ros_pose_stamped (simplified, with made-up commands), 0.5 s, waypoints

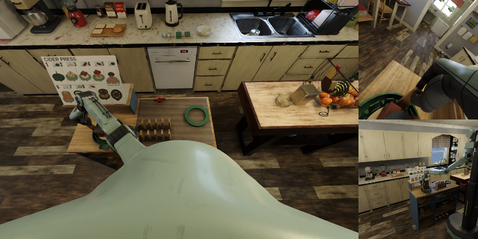R 490 611 975, -2 -1 -100, 1 100 -1, 0, tips 22 44 148, 23 68 150, 8 55 76, -14 51 68. Base. Camera 96 2 1743, 50 1 -87, 3 -100 0
pose: {position: {x: 0.4897, y: 0.6113, z: 0.9753}, orientation: {x: -0.003, y: -1.000, z: 0.005, w: 0.012}}
gripper: {position: 0.0000}
thumb: {thumb_x: 0.0222, thumb_y: 0.0436, thumb_z: 0.1482}
index: {index_x: 0.0225, index_y: 0.0676, index_z: 0.1502}
middle: {middle_x: 0.0080, middle_y: 0.0545, middle_z: 0.0758}
ring: {ring_x: -0.0143, ring_y: 0.0514, ring_z: 0.0676}
base: {forward: 0.0000, left: 0.0000, turn_left: 0.000}

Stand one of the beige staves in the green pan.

pose: {position: {x: 0.4899, y: 0.6108, z: 0.9708}, orientation: {x: -0.003, y: -1.000, z: 0.005, w: 0.012}}
thumb: {thumb_x: 0.0223, thumb_y: 0.0536, thumb_z: 0.1452}
index: {index_x: 0.0235, index_y: 0.0583, index_z: 0.1470}
middle: {middle_x: 0.0080, middle_y: 0.0537, middle_z: 0.0764}
ring: {ring_x: -0.0138, ring_y: 0.0510, ring_z: 0.0678}
